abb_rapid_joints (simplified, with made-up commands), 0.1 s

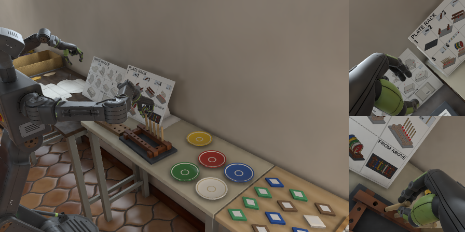R joints 91 53 -98 102 -123 63 -117, 560 -245 152, 0 1 -100, 100 -7 0, 4, tips 15 35 124, 24 53 125, 6 55 126, -10 41 60, -21 40 54. L joints 95 73 -67 116 81 -73 30, 480 290 347, 17 -5 -98, -95 25 -18, 44, tips 15 -17 124, 24 -76 126, 6 -76 125, -10 -40 66, -22 -39 59. Torso joints 472. Base. Camera -357 -1463 998, 59 64 -49, 72 -69 -3
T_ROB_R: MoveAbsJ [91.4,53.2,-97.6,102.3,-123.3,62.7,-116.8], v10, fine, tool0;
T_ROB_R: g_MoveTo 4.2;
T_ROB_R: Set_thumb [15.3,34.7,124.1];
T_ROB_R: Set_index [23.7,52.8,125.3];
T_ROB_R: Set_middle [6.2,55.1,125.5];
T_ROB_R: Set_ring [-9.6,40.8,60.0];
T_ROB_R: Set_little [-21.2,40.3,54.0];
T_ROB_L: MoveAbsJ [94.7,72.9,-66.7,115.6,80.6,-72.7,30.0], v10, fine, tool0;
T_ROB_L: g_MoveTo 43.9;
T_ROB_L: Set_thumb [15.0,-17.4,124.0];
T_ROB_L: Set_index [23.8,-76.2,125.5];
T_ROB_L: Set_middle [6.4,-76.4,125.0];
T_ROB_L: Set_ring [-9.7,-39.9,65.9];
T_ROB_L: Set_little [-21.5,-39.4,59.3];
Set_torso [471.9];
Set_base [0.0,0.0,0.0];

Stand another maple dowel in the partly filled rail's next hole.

T_ROB_R: MoveAbsJ [90.3,53.0,-98.0,102.1,-124.4,61.9,-116.1], v60, fine, tool0;
T_ROB_R: g_MoveTo 0.0;
T_ROB_R: Set_thumb [15.3,38.2,123.1];
T_ROB_R: Set_index [23.6,50.9,124.8];
T_ROB_R: Set_middle [6.1,52.4,124.4];
T_ROB_R: Set_ring [-9.7,41.1,59.9];
T_ROB_R: Set_little [-20.8,40.6,53.7];
T_ROB_L: g_MoveTo 44.0;
T_ROB_L: Set_thumb [14.9,-17.6,124.0];
T_ROB_L: Set_index [23.7,-76.4,124.6];
T_ROB_L: Set_middle [6.4,-76.4,124.9];
T_ROB_L: Set_ring [-9.8,-39.8,65.9];
T_ROB_L: Set_little [-20.8,-38.9,59.5];
Set_base [0.1,-0.2,0.0];
